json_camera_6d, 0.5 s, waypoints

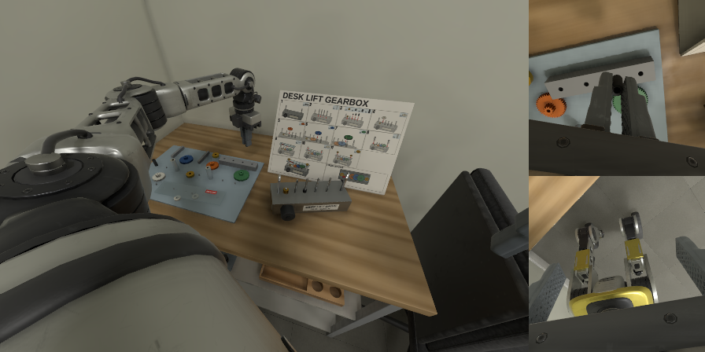R 254 85 120, 0 73 68, 71 48 -52, 110. L -66 -130 665, 0 73 68, 73 47 -50, 11. Base. Head 45 43. Camera 468, 0 -73 -68
{"right": {"position": [0.254, 0.085, 0.120], "rotation": [0.708, -0.481, 0.517, 0.706, 0.483, -0.518], "gripper": 0.110}, "left": {"position": [-0.066, -0.130, 0.665], "rotation": [0.681, -0.500, 0.535, 0.732, 0.466, -0.496], "gripper": 0.011}, "base": [0.000, 0.000, 0.000], "head": [0.786, 0.749]}

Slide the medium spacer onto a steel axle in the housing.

{"right": {"position": [0.254, 0.086, 0.120], "rotation": [0.708, -0.481, 0.517, 0.706, 0.484, -0.518], "gripper": 0.110}, "left": {"position": [-0.047, -0.158, 0.616], "rotation": [0.781, -0.424, 0.459, 0.625, 0.532, -0.571], "gripper": 0.000}, "base": [0.000, 0.000, 0.000], "head": [0.784, 0.749]}
